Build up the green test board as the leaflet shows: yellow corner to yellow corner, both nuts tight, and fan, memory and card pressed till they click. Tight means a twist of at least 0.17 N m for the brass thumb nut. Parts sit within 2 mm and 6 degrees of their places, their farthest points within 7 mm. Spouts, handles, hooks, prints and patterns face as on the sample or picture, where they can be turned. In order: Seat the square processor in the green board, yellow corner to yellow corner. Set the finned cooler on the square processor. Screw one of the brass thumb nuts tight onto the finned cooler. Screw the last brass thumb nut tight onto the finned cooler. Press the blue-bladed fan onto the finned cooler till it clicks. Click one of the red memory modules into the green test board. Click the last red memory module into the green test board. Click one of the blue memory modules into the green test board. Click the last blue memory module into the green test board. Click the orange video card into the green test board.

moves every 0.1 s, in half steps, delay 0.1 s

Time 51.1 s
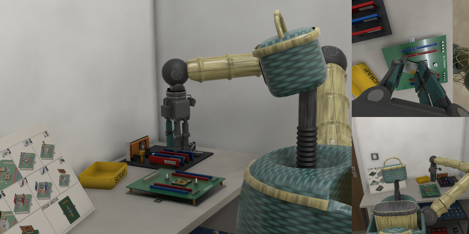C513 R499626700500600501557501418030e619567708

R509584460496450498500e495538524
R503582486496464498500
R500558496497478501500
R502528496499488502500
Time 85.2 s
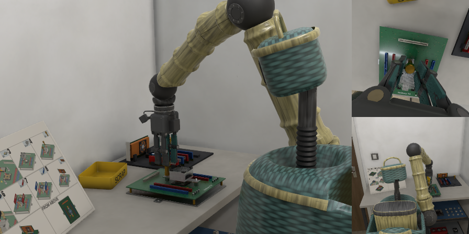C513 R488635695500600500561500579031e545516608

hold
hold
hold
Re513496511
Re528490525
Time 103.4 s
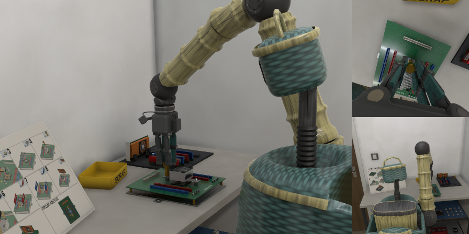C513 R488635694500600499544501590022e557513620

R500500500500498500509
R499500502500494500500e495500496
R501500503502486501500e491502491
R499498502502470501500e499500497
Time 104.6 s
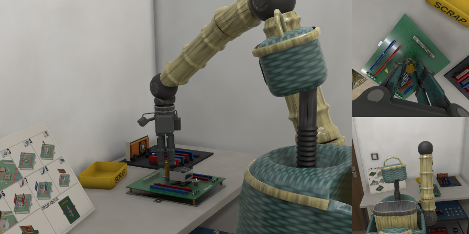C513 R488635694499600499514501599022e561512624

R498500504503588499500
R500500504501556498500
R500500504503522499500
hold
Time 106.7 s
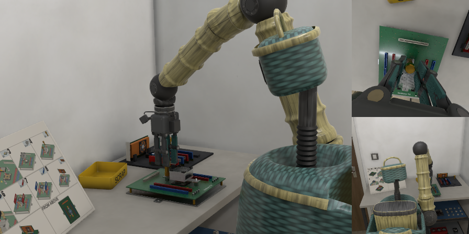C513 R488635694500600500561500580031e554513617

R499498497
hold
hold
R500500500
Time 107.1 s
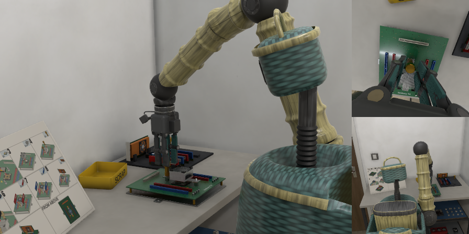C513 R488635694500600500560500580031e555513618

R499500502500498500500
R500500504500492500500e496502500
R500500504500480500500e491502496
R499500502500464500500e489502490
R500500500500452500500e498500499
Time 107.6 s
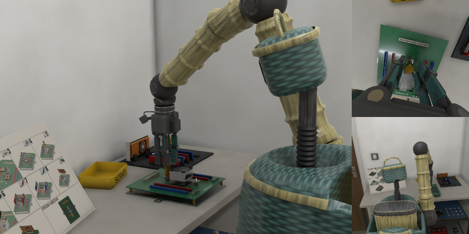C513 R488635695500600500554500584031e554513617

R501500498500446500500
R500500500500454500489
R500498500499472502500
R498498499500498500500
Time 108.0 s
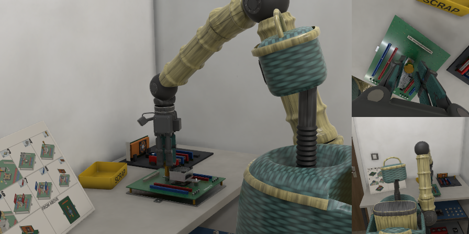C513 R489635695500600500521500598030e557513620

R499498506502528501500
R500498504502546501500e457508457
R500498504503554499500e433516436
R499498506503546499500
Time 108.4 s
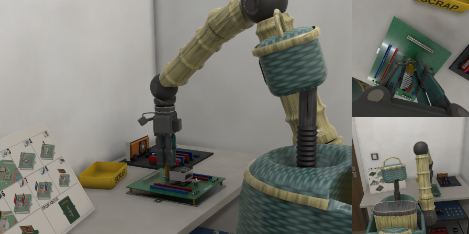C513 R488635694499600499534501594022e553513617

R499498506503524499500
hold
hold
R500500500500500500500
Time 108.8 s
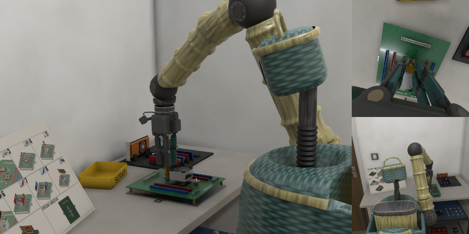C513 R488635694500600499552501586022e546515610

hold
hold
hold
R500500500500500500509
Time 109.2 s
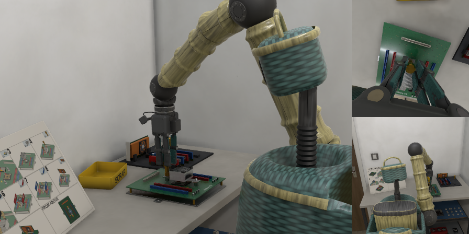C513 R488635694500600499552501586022e547515611

hold
hold
R500500500
hold
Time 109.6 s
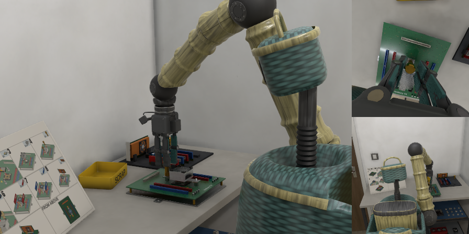C513 R488635694500600498551501586031e547515611

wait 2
R500500500502502501500e516494512
Re533490527
Re538490532
Re523494520
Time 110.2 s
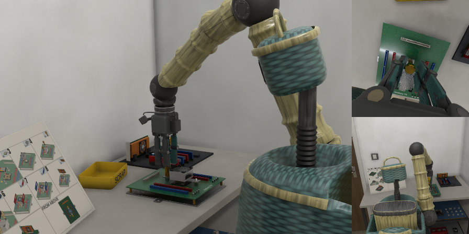C513 R488635694499600499552501585031e550514614

hold
hold
hold
hold
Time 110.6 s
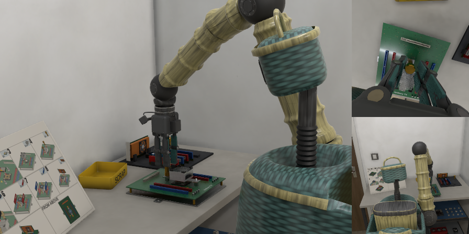C513 R488635694499600499552501585031e553513616

R499498502503494499500
R500496504503486499500e493502492
R501496503500470500500e497500496
R500498500500454500500
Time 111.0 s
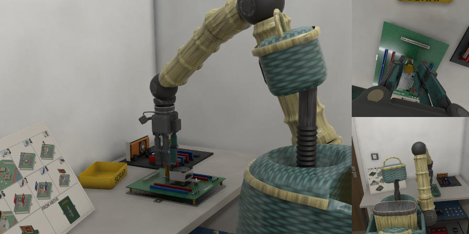C513 R488635695500600500545500589031e552514615

R500500500500448500500
R500500500500450500489
R500498500500464500500e530496530
R500498500500488500500
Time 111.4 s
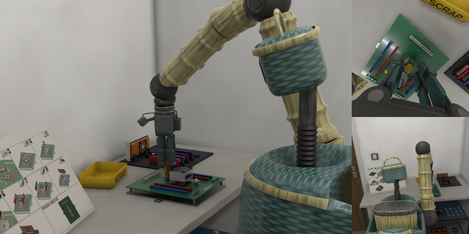C513 R488635695500600500510500600025e557513621

R499498506502528501500
R499498506502562501500
R499498506503578499500e442512445
R499498506503576499500
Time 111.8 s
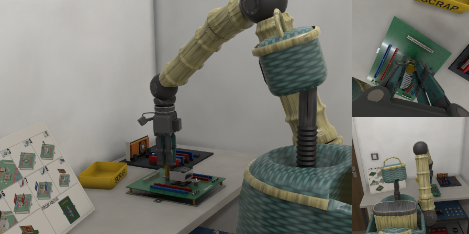C513 R488635694500600499535501594022e554513618

R501498507503548499500
hold
hold
R502500501500500500500
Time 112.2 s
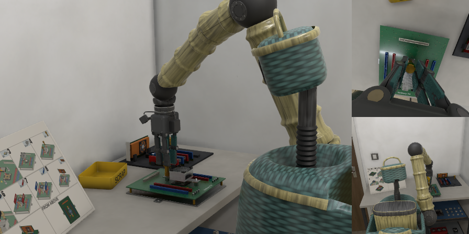C513 R488635694500600499560501580022e547515611

hold
hold
hold
R500500500500500500500
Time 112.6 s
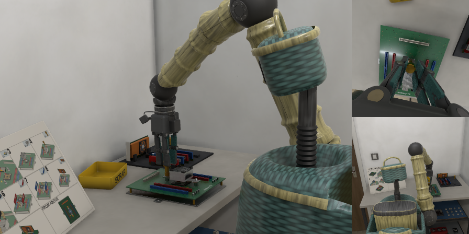C513 R488635694500600499559501580022e547515611

hold
hold
hold
R500500500500500500509
hold
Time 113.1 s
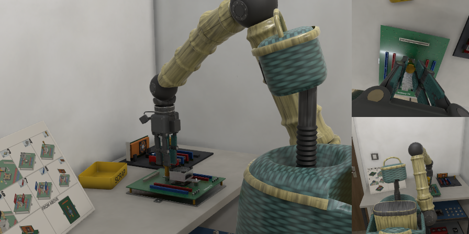C513 R488635694500600499559501581022e548515611

hold
hold
hold
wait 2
R500500500503504499500e513496509
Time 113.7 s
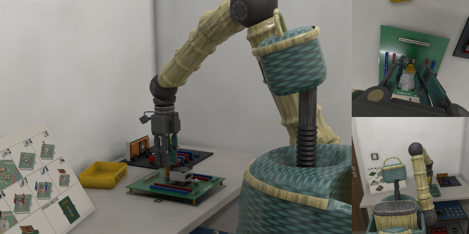C513 R488635694500600499559501581031e548515611

Re530492521
Re534490530
hold
Re510496507
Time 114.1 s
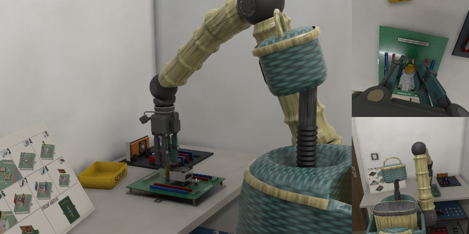C513 R488635694500600500560500580031e552514615

R499498497
hold
hold
hold
R500500504502494501500
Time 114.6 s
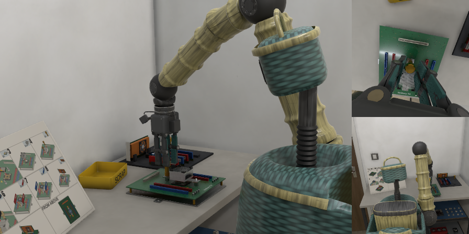C513 R488635694500600500560500580031e553513616

R501500507502486501500e495502497
R500498504500470500500e489502490
R500498500500456500500e493502492
R500500500500448500500
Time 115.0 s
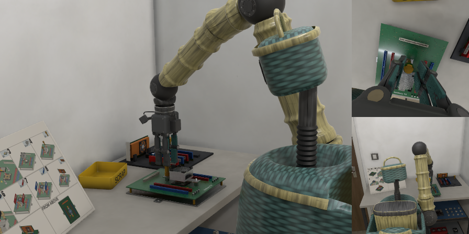C513 R488635695500600500550500586031e552514616

R500500500500448500489
R500500500500464500500
hold
R500498509502522501500
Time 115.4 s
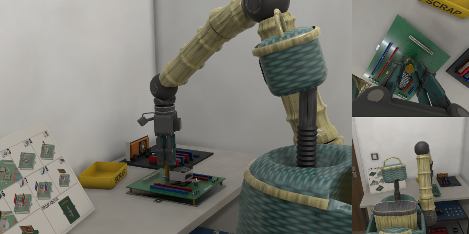C513 R488635694500600500518500598022e556513620

R500500509502552501500
R501498507503566499500
R500498509503564499500
R500498509503540499500
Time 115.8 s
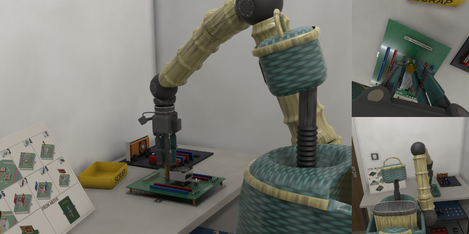C513 R488635694500600499546501589022e550514613

hold
hold
R501500503500500500500
hold
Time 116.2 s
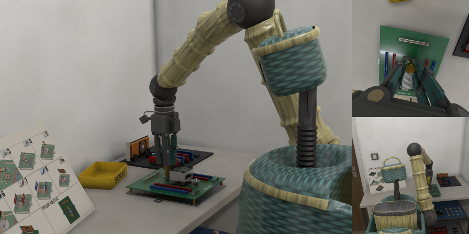C513 R488635694500600499560501580022e546516610

hold
hold
R500500500500500500500
hold
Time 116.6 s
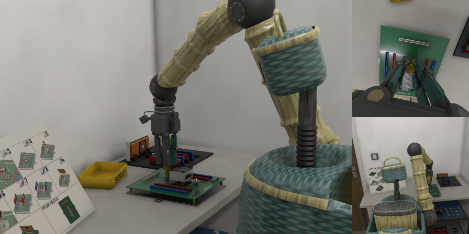C513 R488635694500600498559501580022e546515610

hold
hold
R500500500500500500509
hold
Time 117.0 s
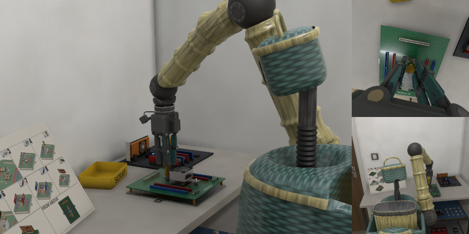C513 R488635694500600498559502581022e546515610

hold
hold
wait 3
R500500500504502500500e514494507
R500500500504504500500e531490519
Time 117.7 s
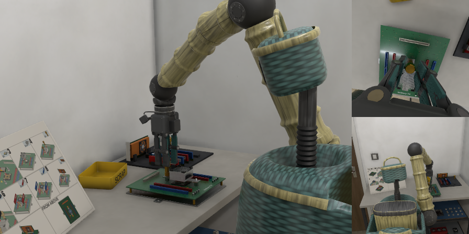C513 R488635694500600498559502581031e546515610

Re535490528
hold
hold
hold
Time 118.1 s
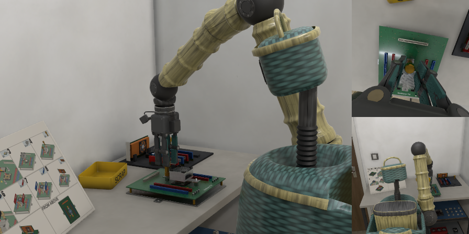C513 R488635695500600500561500579031e552514615

hold
hold
R500498504500494500500
R501498507500486500500e498500504
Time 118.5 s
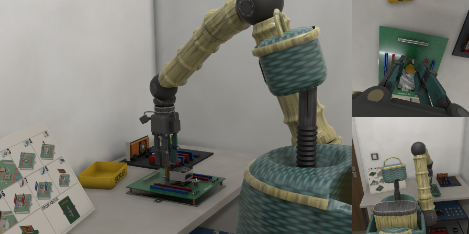C513 R488635694500600500561500579031e552514615

R502500505500470500500e491502496
R499500502500454500500e493502492
R502500501500448500500
R502500501500450500489
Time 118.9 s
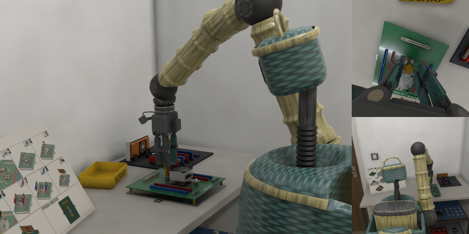C513 R488635695500600500542500591031e551514615

R501498503500464500500
hold
R500498509502520501500
R500498509502552501500
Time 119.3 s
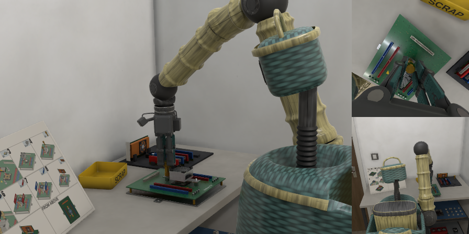C513 R488635694500600499517501599022e555513619

R500498509504564500500
R500498509505562498500
R500498509503540499500
hold
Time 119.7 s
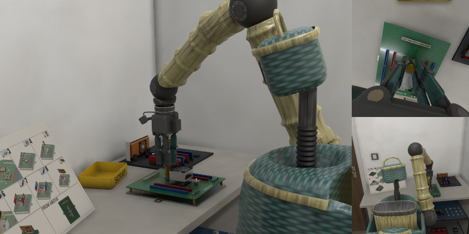C513 R488635694500600499555501584022e546516610

R502498510504504500500
hold
R500500500500500500500
hold
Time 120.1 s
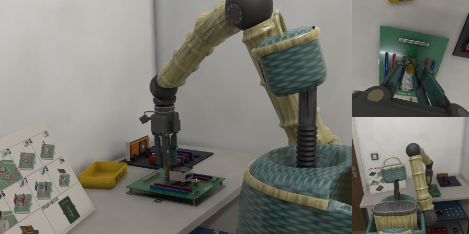C513 R488635694500600499560501580022e544516608

R499500502500500500500
hold
R500500500500500500500
hold
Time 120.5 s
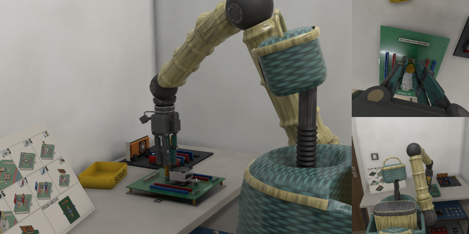C513 R488635694499600498560502580022e545516609

hold
hold
R500500500500500500509
hold
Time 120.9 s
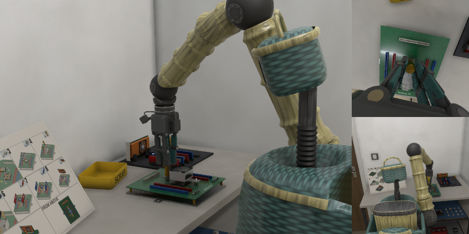C513 R488635694499600498560502580022e545516609

hold
hold
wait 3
R500500500504502500500e515494505
Re529490519
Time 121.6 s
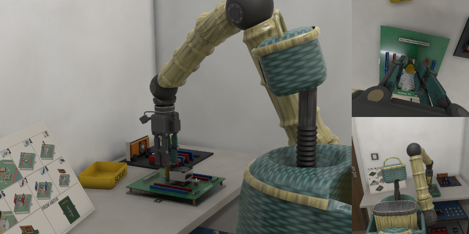C513 R488635694499600498560502580031e545516609

Re535488528
Re523492520
hold
hold
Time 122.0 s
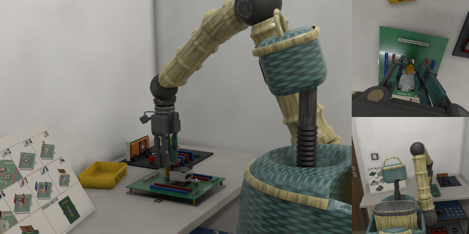C513 R488635695499600500560501580031e551514614

hold
hold
R500498504501494498500
R503498508501486498500e494502499
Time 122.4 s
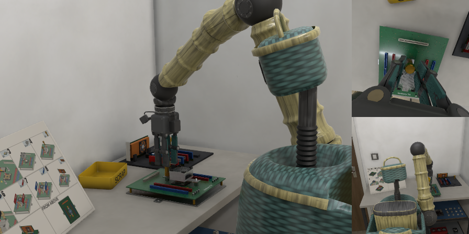C513 R488635694499600500560501580031e551514614

R501498507500470500500e490504493
R501498503500454500500e493502492
R501498503502448501500
R501498503502450501488
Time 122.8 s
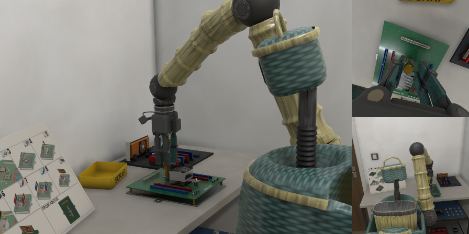C513 R488635695500600500542500591031e549515613

R503500504500464500500
hold
R501500512502520501500
R503500512503550499500
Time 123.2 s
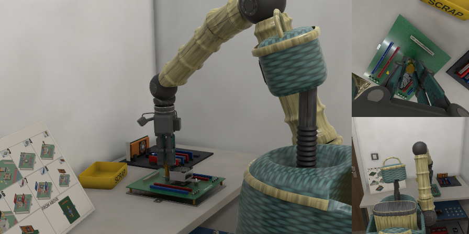C513 R488635694500600499517501599022e554513617

R503498512503564499500
R503498512504562500500
R504498511504540500500
hold
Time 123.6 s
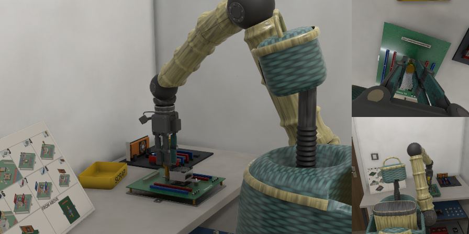C513 R488635694499600498555502583022e545516609

R502498510
hold
R502500501500500500500
hold
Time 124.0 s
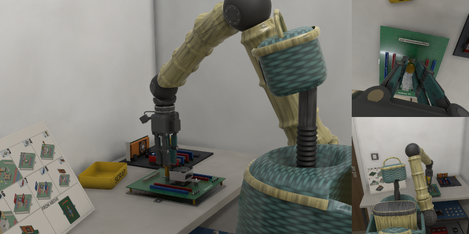C513 R488635694499600499560501580022e543516607

hold
hold
R500500500500500500500
hold
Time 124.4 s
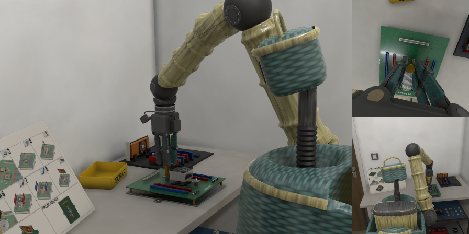C513 R488635694499600498560502580022e543516608

hold
hold
R500500500500500500509
hold
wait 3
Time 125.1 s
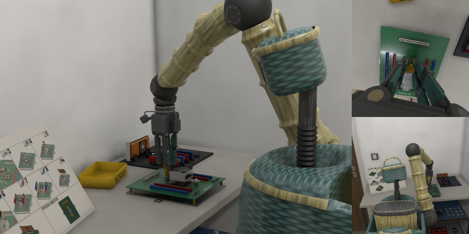C513 R488635694499600498560502580021e543516608

hold
hold
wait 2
R500500500505500498500e516494508
Re535488524
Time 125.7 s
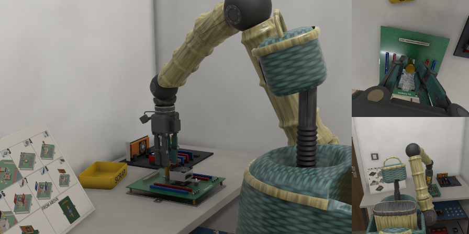C513 R488635694499600498560502580031e543516608

R501498498e546486538
Re549486546
Re548488548
Re546492547
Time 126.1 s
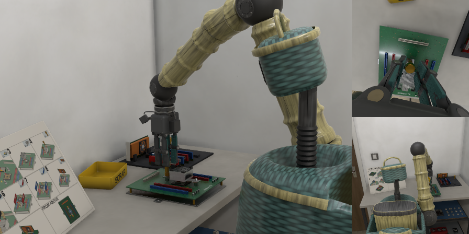C513 R488635694500600500560500580031e552514615

Re534496535
hold
hold
R500500504500494500500
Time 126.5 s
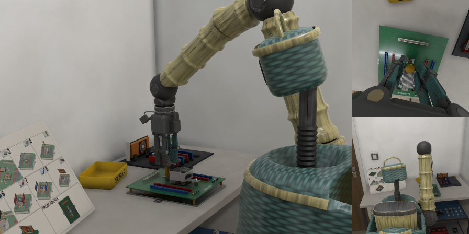C513 R489635694500600500560500580031e559512622

R502500510500484500500e500502509
R502500510500454500500e521500530
R501500503500422500500e550498558
R503500504500402500500
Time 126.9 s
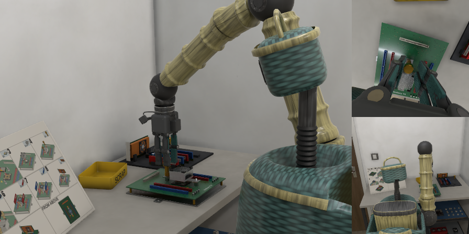C513 R488635695500600500546500589031e561512625

R501500503500390500500e576510591
R499500502500384500500
R501500503499384502500e577524598
R501500503499386502500
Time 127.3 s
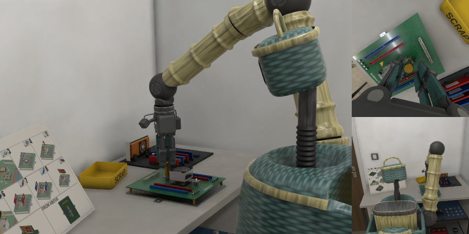C513 R488635695500600500468500595031e576514643

R499500502500386500500e567540600
R499500502500384500500
R500500500497384501500e556552594
R499500497500386500500e550556589
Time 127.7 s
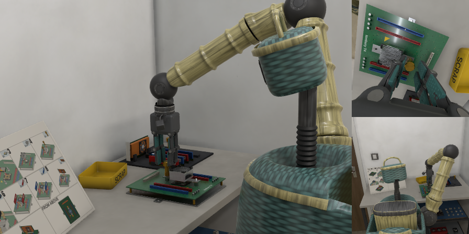C513 R489635696500600500407499536031e591522664

R498500499500386500500
R498500499500386500500e537562580
R498500499499386502500
R500500500500386500500e527562569
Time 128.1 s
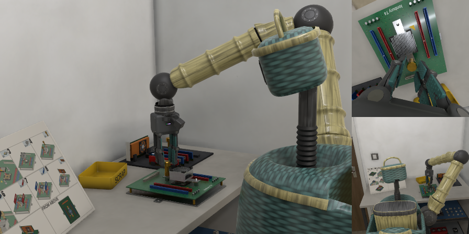C513 R489635696500600500413500452031e600535683

R500500500500386500500
R500500500498386499500e518560555
R502500501500386500500
R501500503500388500500e511556546
